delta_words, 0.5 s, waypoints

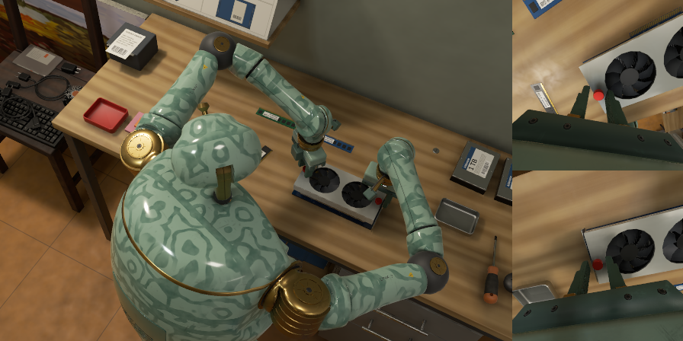R 362 1346 810, 0 100 0, -88 0 48, 30. L 168 1348 911, -1 100 0, 40 0 -92, 29. Base. Camera 1419, 2 83 56, 100 -2 0

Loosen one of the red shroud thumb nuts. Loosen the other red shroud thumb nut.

R left 1 up 1 cw 68 L right 1 up 1 near 1 tipnear 1 cw 68 B500500500
